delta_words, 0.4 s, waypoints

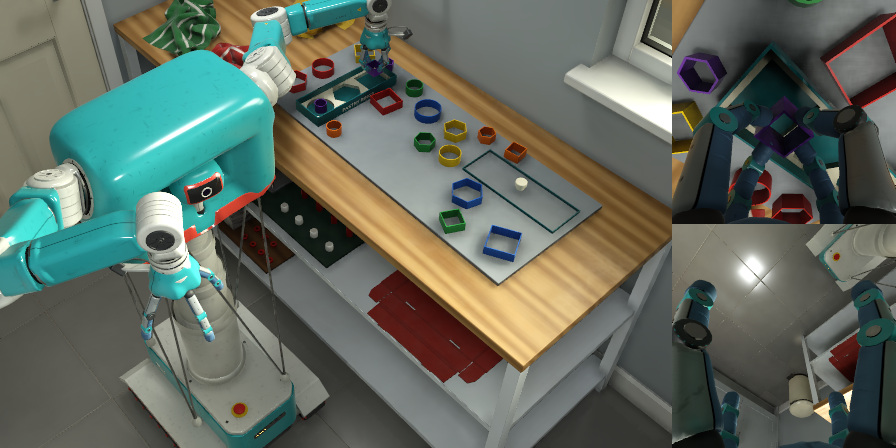R -270 1072 772, 0 100 0, 74 0 67, 126, tips 0 -73 123, 72 0 123, 0 72 123, -72 0 123. L 88 1372 1827, 0 100 0, 64 0 -77, 29, tips 0 22 122, 21 0 122, 0 -21 122, -21 0 122. Base. Camera 1459, -1 75 67, 100 2 0

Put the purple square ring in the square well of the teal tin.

R right 0t500500500 L left 4 down 4 away 11 tipaway 0 close 15t500493498i488500495m500511496r512500496 B500500500
